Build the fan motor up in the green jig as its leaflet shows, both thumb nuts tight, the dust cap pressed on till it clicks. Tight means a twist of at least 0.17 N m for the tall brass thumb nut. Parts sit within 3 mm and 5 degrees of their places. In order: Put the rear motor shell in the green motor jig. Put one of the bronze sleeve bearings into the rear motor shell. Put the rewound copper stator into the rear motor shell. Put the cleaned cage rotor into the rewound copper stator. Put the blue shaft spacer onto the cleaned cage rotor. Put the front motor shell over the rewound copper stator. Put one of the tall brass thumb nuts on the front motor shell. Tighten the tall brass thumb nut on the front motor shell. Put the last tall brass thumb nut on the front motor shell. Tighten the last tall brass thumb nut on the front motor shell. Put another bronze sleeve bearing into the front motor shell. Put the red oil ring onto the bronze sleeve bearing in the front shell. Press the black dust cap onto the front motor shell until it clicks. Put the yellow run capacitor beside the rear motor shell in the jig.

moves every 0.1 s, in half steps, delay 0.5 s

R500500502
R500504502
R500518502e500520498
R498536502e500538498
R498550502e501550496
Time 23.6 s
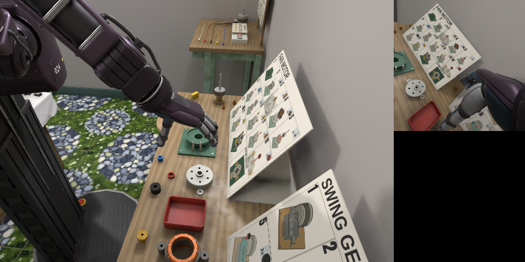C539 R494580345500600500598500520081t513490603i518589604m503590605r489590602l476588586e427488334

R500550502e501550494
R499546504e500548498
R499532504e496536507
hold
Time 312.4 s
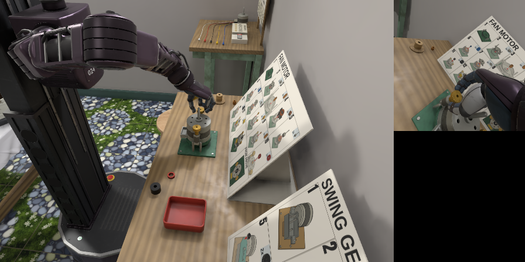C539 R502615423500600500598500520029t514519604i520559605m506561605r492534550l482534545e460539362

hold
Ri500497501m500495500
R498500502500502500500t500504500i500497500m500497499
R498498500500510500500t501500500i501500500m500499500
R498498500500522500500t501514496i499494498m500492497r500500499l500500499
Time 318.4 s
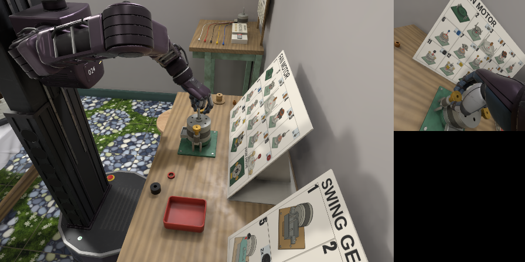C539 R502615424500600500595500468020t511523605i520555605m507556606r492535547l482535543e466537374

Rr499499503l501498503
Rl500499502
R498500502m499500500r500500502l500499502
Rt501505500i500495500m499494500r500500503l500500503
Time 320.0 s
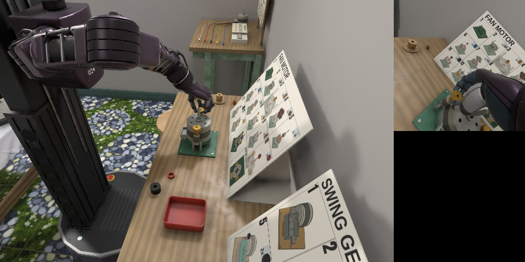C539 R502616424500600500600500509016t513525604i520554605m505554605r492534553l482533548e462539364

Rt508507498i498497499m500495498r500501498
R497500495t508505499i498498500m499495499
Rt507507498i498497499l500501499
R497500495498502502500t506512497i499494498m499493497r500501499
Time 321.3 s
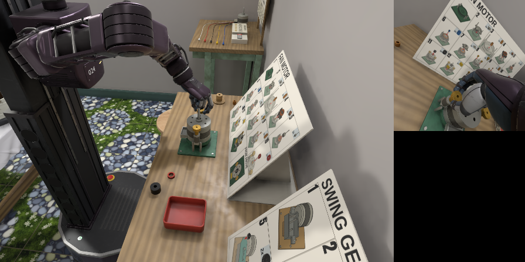C539 R502615424500600500595500467017t512525604i520554605m506555605r491536547l482535543e466537374

R498500500500420500500t501496500i500504500m500505500
R498500500500402500500e462512424
R498498500500410500500i500503500m500502500r500500501l500500501
R498498502500444498500t500498500r500500503
R499496504500478498500m499500500r500499503l500498504
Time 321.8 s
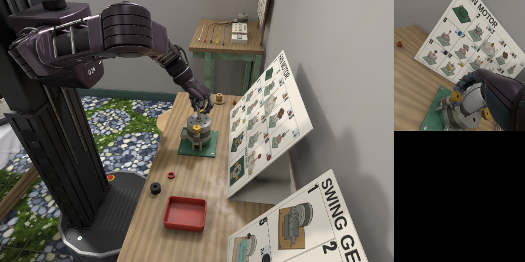C539 R502615424500600500596500472021t512523604i520556605m506557606r491536547l482535543e466537374

hold
Rr500500502
Rt500502500i500498500m500497499r500499505l501500504
Rt500505500i500495500m500494499
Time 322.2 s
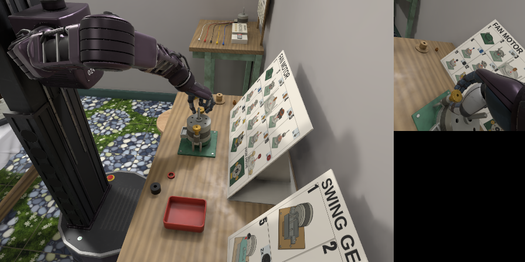C539 R501616423500600500595500531028t513520604i520559605m506561606r491536548l482535544e459538361

hold
R500500502500502500500t499504500i500495500m500496500
Rt500505499i499498500
R498500502500512500500t501516495i499493498m500493497r500500498l500500498
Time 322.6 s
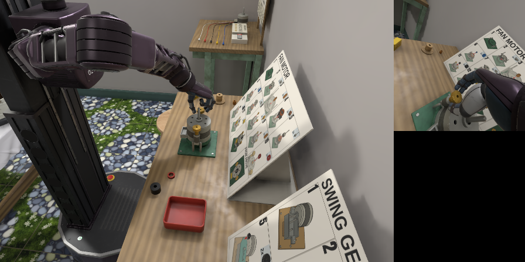C539 R502615424500600500594500535029t513519604i520560605m505561606r491535551l481533547e458538360

R498500500500526500500t502526490i498488496m499489495
R500500500498534500500t502524491r500500498l501500498
R500500500498538500500i498487496m499488495r500500498l501501498
R500500498500538500500t503524490m500487495r500500498
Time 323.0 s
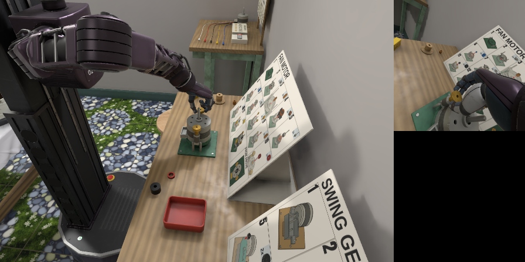C539 R502615424500600500594500534021t513522605i520555605m505556605r491534555l482533550e458538360

R499500496500538500500t503525490r500500498l500500498
R499500496500540500500t504524490r500500498l500500498
R499500496498542500500t504521492i498490496m499489495r500500498e517496533
R499500496498544502500t505516495i498493498m498490497r500501498l500500498
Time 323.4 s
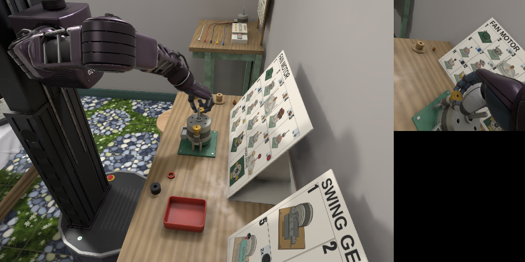C539 R501615424500600500598500518017t513525604i520554605m505555605r491534553l482533548e460539361

R497500495498542502500t506512496i498496498m498492497r500501498l500501498e515478544
R497500495500532500500t507510497i498497499m499493497r500501498
Rt507508498i498497499m500494498e502482519
Rt507509498m499491497r500501499l500501499
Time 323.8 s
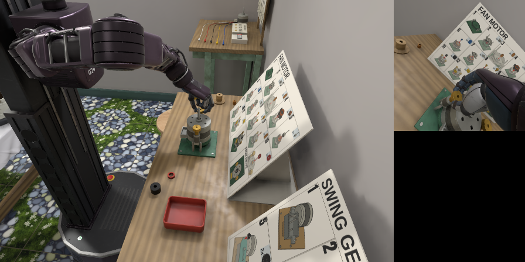C539 R502615424500600501600500491016t510526604i521552605m506555605r491534550l482533546e463541365

Rt507515495i498493498m499488495
Rt506520493i498491497m499487494
Rt506520493
Rt506521492i498491497m498487494
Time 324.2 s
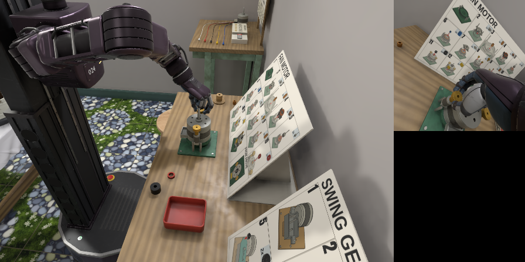C539 R502615424500600500595500468017t510525604i521553605m506557605r492535548l482534544e466538373

Rt504514496i498494498m499491497
R498500498t501503499i499499499m500498499
R498500498498494502500t500498500i500502500m501501500
R498500498498466502500t500496500i500504500m500504500
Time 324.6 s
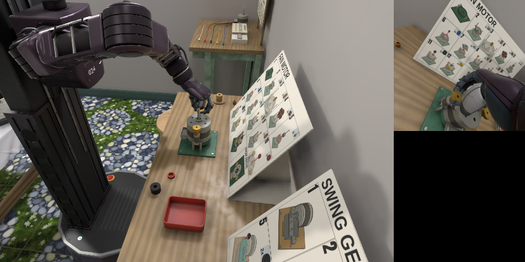C539 R502615424500600500595500468017t512525604i521553605m506556605r492536547l481535543e466537374

R498500498500438500500t500496500i500504500m500504500
R496500499500426500500
R498498502500430500500i500502500e472516443
R497498503500458500500t500498500i500502500r500499504l500500502
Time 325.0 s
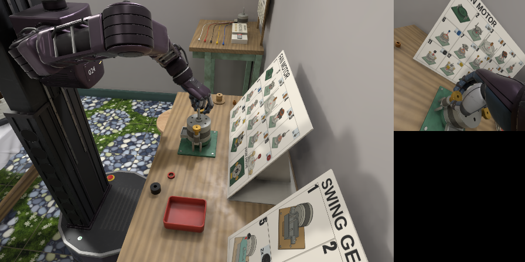C539 R502615424500600500595500468018t512524604i521554605m506556605r492536547l481535543e466537374

R500498502m499500500r500499503l501498504
Ri499502501r500499506l501498505
Rt501499501r500499504l500499503
Rr500499504l500500502
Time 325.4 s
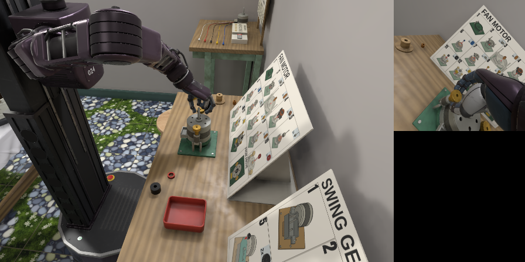C539 R501616423500600499600500507026t512520604i521558605m506560605r492536547l481535543e462537366

Rr500500502
Rt500506500i500494500m500495500r500500502l501499502
Rr500500501
Rt500506500i500494500m500495500
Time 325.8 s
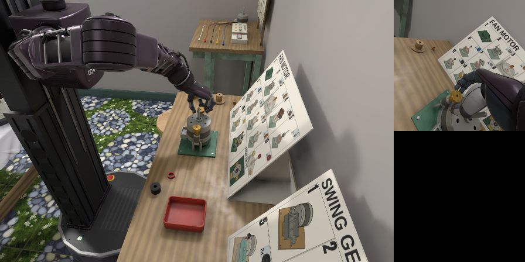C539 R502615423500600500598500520029t512519604i521560605m506561605r492535551l482534546e460539362

Rt500506499i500496499m500497499
R500500502500506500500t502521492i498489496m499491496r500500498l500501499
R498500502500518500500t504530486i498484494m499486494l500500498
R498498502500530500500t504526489i498486495m499489495r500500497
R500498500500536500500t504524490i498486495l501500498
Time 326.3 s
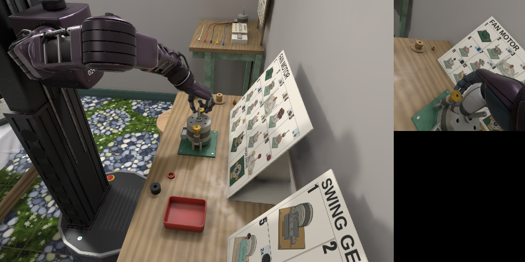C539 R502615423500600500598500519022t513522605i520557606m505557605r492534556l482533550e460539362

R500498500498538500500t505520493i497488496m500490496r500500498l501501498
R498498500498538498500t506518494i498489497m501492497r500500498
R498498500500540500500t507510498i498494499m500496499r500500498l500500498e515494532
R498498500500540500500t506501500i499498500m500499500r500500498l500500498e514482538
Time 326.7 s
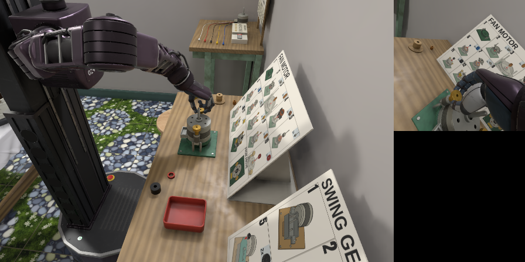C539 R501616423500600500599500514016t511526604i520555605m505554604r492534554l482533549e460540362

R498500498498534500500t506501500i498499500m499499500r500500498e512478539
R497500497498522500500t503501500r500501499l500501500
Rt502504499i499498499m499498499r500501501l500500501
Rt502509498i499496499m499495498
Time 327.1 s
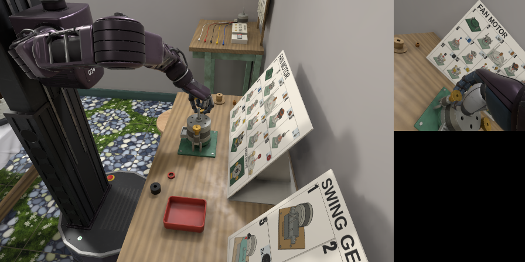C539 R502616423500600500599500489016t508526604i521554605m505555605r492534552l483533546e463541367

Rt503513496i499494498m499493497r499501499l500500499
Rt503517495i499492498m499490497
Rt503518494i499491497m499489496r500500498
Rm499490496r500500498
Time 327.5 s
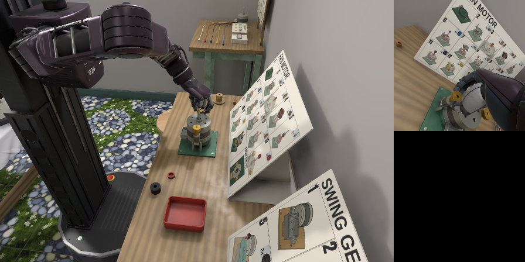C539 R502615424500600500595500469019t512524605i520554606m506556605r492534550l482534545e466537374

Rt501508498i499497499m499496498r500500499
R498500498t500499500i500501500m500501500r500500501
R498500498500472502500t500497500i500503500m500503500
R498500498500434502500t500495500i499505500m500505500e475494454
R497500497500408500500t500496500e464504431
R498500502500400500500m500502500e461514426
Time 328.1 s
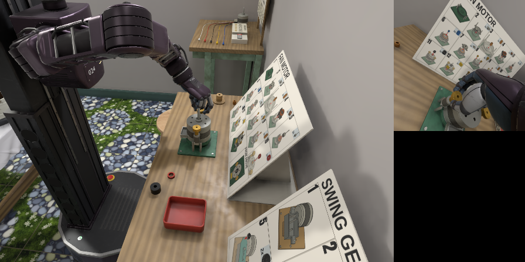C539 R502615424500600500594500467017t513525604i520553605m506556605r492535548l482534544e466537374

R498498502500426498500i500502500r500500502l500499503
R500498502500462498500t500499500
Rt499499500m499500500
Rr500500502l500500501
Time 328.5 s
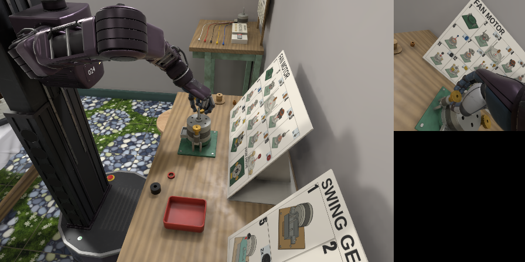C539 R502616423499600500600501494026t513521604i520558605m506560605r492535549l482534544e464537370

Rl501500501
Rl501500501
Rt499505500i500495500m500495500r500499503l500500503
hold
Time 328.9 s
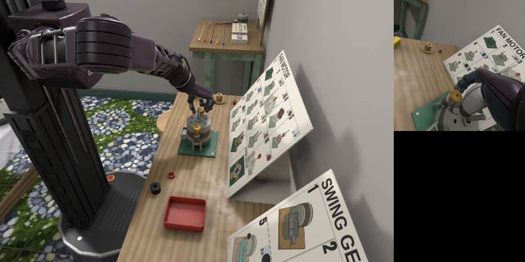C539 R501616423500600499594500535030t514519604i520560605m506561605r492535551l482533547e458539360

R500500502500502500500i500495500m500495500l500500502
Ri500499500m500499500
R498498502500508500500t500513496i499493498m500495498r500500499l501500499
R498498502500520500500t501526490i498487496m500489495r500500497l501500498
R498500500500532500500t502525490i498486496m500489495
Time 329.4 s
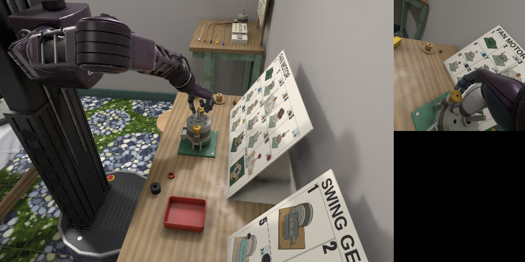C539 R502615423500600500594500535026t514520605i520558605m505559605r492534554l482533549e458539360

R500498500500538500500t503524490i498485495m499488495l501500498
R500498500500538500500t504523491m499489496r500500498l500500498
R498498500498538500500t505524490m499488495r500500498
R498498498498540500500t506523491m500489496r500500498l500500498e516496528
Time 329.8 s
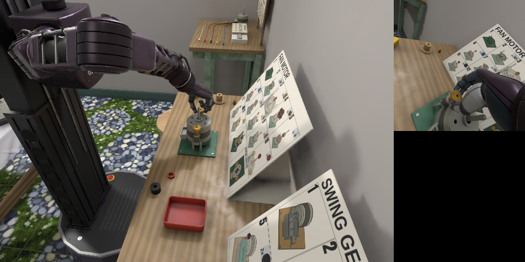C539 R502615423500600500595500531018t514525604i520556605m505555605r492534555l482533550e458539360

R498500500500542500500t507521492i498488496m500490496r500500498
R498500498500542500500t509518494i498490497m499492497r500500498l500501498
R496500499500542500500t509514496i498492498m499494498r500500498e516486540
R496500499498534502500t511511497i498494498m499494498r500501498l500501498e511472541
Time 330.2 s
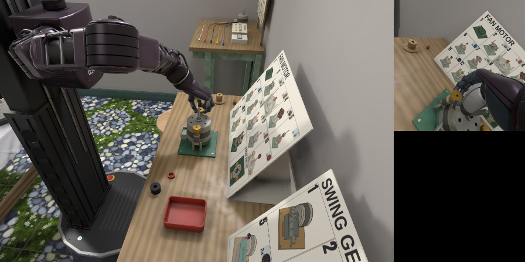C539 R502615423500600500600500507016t510526604i520554605m505554604r492534552l483533547e461541362

R497500497498520502500t508509497i498495498m499495498
R497500495t506508498i498496499l500501499
Rt504511497i498495498m499492497r499501499
Rt505518494i498491497m499488496
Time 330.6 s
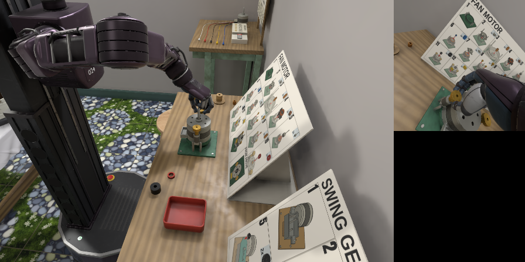C539 R502615424500600501598500479017t508525604i521554605m506555605r492534550l482533545e464541368

Rt505525490i498488496m499485494r500501500
Rt505526489i498488496r500501500
Rt504521492i498490497m499488495
R497500497500502500500t501508498i499496499m499495499e499492504
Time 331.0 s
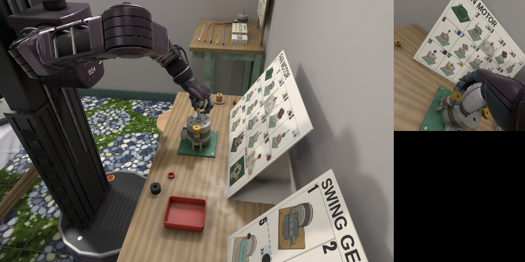C539 R502615424500600500595500468018t514525604i520554605m506556605r492534548l482534543e466538373

R498500498500498500500t500499500i500501500m500501500r500499500e498488508
R498500498500474500500t500497500i500503500m500503500e490488488
R497500497498446500500t500496500i500505500m500505500
R496500499500428500500
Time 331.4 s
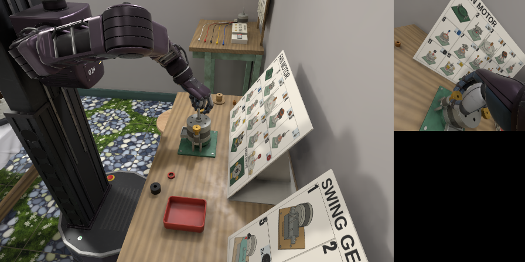C539 R502615424500600500595500468016t515526604i520553605m506556605r492536548l482535543e466538373

R498500502500426500500m500502500e470516434
R500498502500448500500t499498500r500500501l500500501
R500500502500476500500t499498500i499501500r500498502
R499498504t498498500i499502500m499500500r500499505l500498504
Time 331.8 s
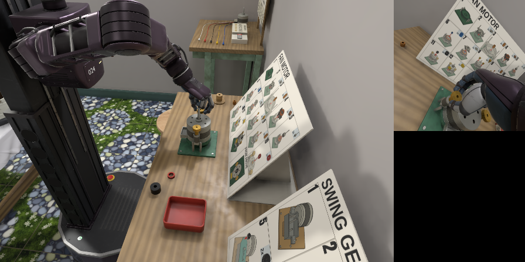C539 R502615424500600500598500478021t515523604i521556605m506558605r492535548l482535543e465536373

Rl500499503
Ri500501500r500500503
Rr500500502l500500501
Rt500504500i500496500m500495500r500500503l501499503
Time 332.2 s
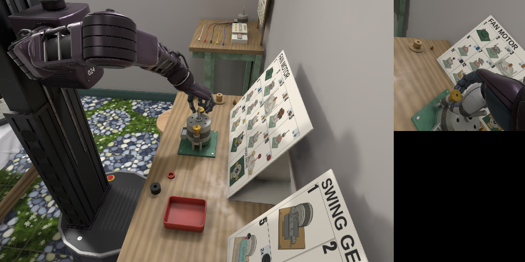C539 R502615423500600500598500519027t514520604i521559605m506561605r492535548l482535544e460538363

hold
Rt500504500i500496500m500495500
R498500502500502500500t500504500i500496500m500497500
R498500502500504500500t500507498i500496499m500496498
R498500502500514500500t502521493i499490497m500490496r500500498l500501498
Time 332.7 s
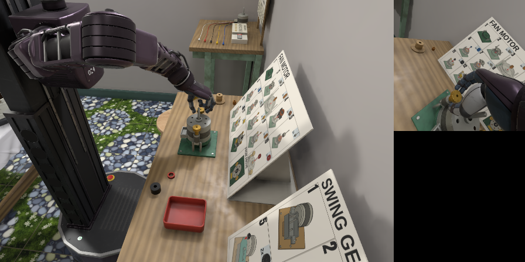C539 R502615423500600500598500520029t513519604i520560605m505561605r492533553l481534547e460538362

R498500502500528500500t504532484i498483493m499484492l500500498
R498498502500536500500t505533483i497482493m499484492r500500497l501500498
R500498502498538500500t506531485m499484493l501500498
R500498500498538500500t507529487i497483494r500500498
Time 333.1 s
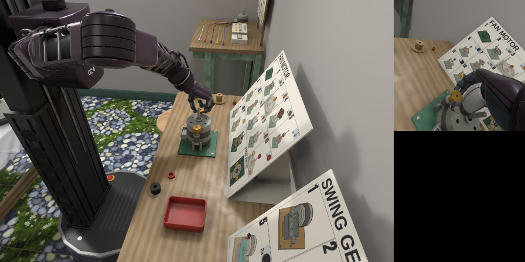C539 R502615423500600500598500520021t513523604i520556605m505555605r492533555l482533550e460538363

R498498498498538500500t508527488i498485495m500485494r500500498l500500498
R497498497500538500500t510523491i498488496m500488495r500500498l500500498
R497500497500538500500t511517495i498493498m500491497r500500498e513488534
R497500497500526500500t511511497i498495499m499493498r500500498l500500498
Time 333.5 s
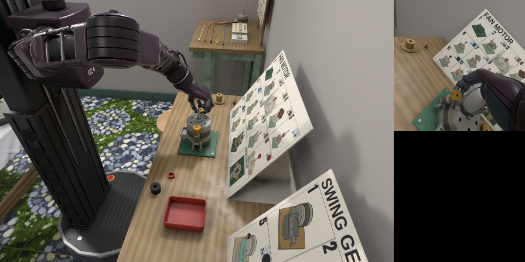C539 R501616423500600500600500504015t510527603i521555605m505554604r492533553l482533548e462539365

Rt511508498i498497499m498494498r500501498l500501498
Rt510506499i499498499m498495498l500501499
Rt505505499m499495498
Rt502509498i499496499m499493497r500501500l500501500
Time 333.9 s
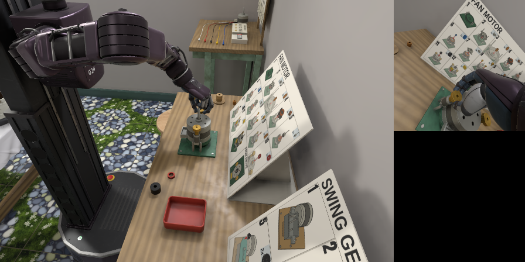C539 R502615423500600500598500478015t507526603i521553605m506555605r492533551l482533545e465539370

Rt502516495i499493498m499490496
Rt503524491i498489497m498486494
R497500495t502514496i499494498m499492497
R497500497t500501500i500501500m500499500e499488512
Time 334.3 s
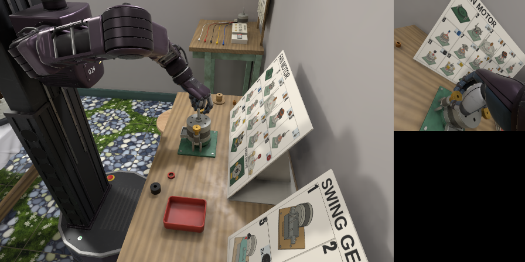C539 R502615424500600500595500468018t514525604i520554605m506556605r492534549l482534543e466538373

R497500497498484502500t500497500i500503500m501502500e494484501
R498500498498448502500t500495500i500505500m500504500
R498500498500416500500t500495500i500504500m500504500
R498500500502402500500t500497500e461522418
R498498502500416500500t500498500r500499502l500499501
R500498502500452498500t499499500i500501500m499501500r500498503l500498504
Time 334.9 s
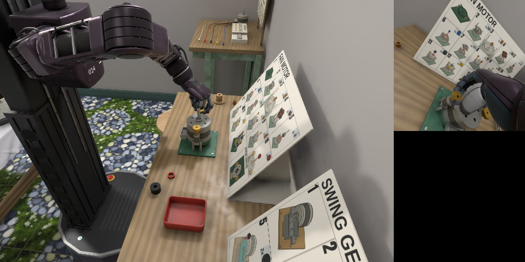C539 R502615424500600500595500468017t514525604i520554605m506555605r492535549l482535543e466537374

Rt499499500i500501500r500499505l500499503
Rr500501503l500500503
Rr500501502l500500501
Rt499505500i500497501m500495500r500500503l501499503
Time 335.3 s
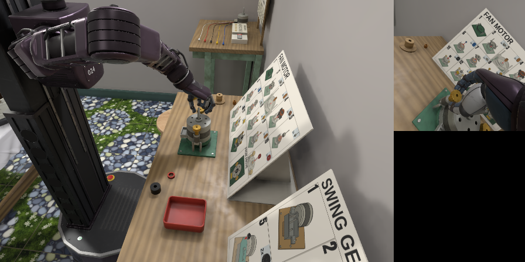C539 R501616423499600500599501515027t514520604i520559605m506560605r492535549l482535543e460538364

hold
Ri500495500m500495500
R500500502500502500500i499497499m500498499
R498500502500504500500t500513496i499492498m500493497r499500498l500501499
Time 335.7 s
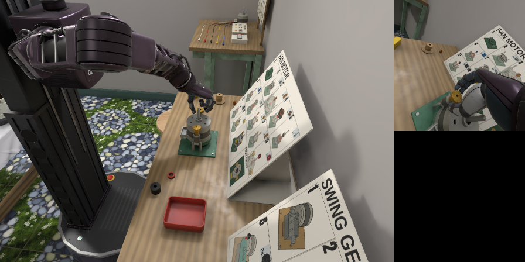C539 R502615423500600500594500535029t514518604i520560605m505561605r492534553l482533547e458539360

R498498502500514500500t501526490i498486496m499488495l500500498
R498498500500526500500t502526489i498486495m499488494r500500497
R498498500500536500500t502524490i498485495m500488495l500500498
R500498500500538500500t502522491m500490496r500500498l501500498
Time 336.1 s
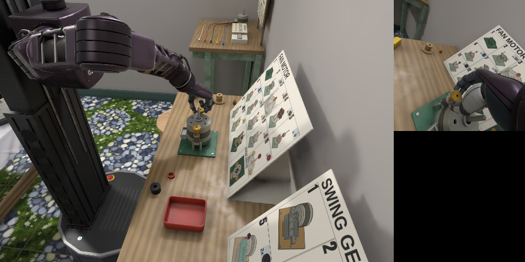C539 R502615423500600500594500535022t514522605i520557606m505556606r492534556l483532550e458539360

R498498500498538500500t503520492i498486495m500491497r500500498
R498498500498538500500t504517494i497489496m500492497r500500498l501501498
R498498500500540500500t505516495i497490497m500493498r500500498l500500498
R498498500500542500500t506515496i497491498m500493498r500500498l500500498e516498528
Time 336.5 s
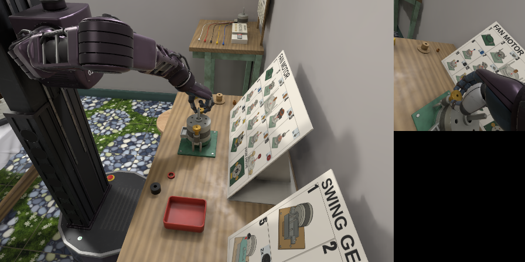C539 R502616423500600500597500526016t513526604i520555605m504553604r491534554l482533548e459539360

R496500499500542500500t507514496i498492498r500500498l500500498e517482545
R496500499498540500500t508512497i498493498m499494498r500501498l500501499e515466552
R496500499498528502500t509508498i498495498m498495498
Rt509506499i499497499m498496499
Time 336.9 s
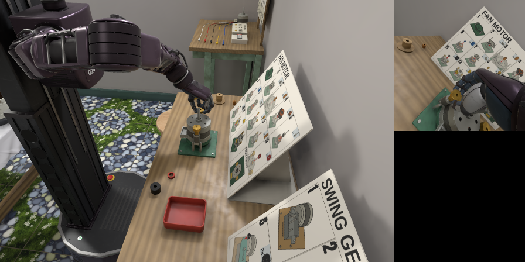C539 R502616423500600500600500500015t511526604i521554605m505553604r492533551l483533546e462541364

Rt508505499i499498499r499501500l500501500
Rt503506498l500501501
Rt502511497i499495499m499493498
Rt503516495i499492498m499490496r500501499l500501500
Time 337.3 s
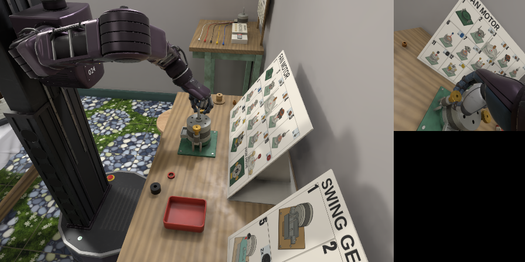C539 R502615423501600500596500472017t508525604i520554605m507555605r492534549l482533544e465538372

Rt503521492i498490497m499487494l500500499
Rt501512496i499495498m499493497
R497500497t500501500i499500500m499500500r500499501l500500501
R497500497500488500500t500497500i500503500m500503500l500500501
R498500498500458500500t500495500i500504500m500505500e484494472
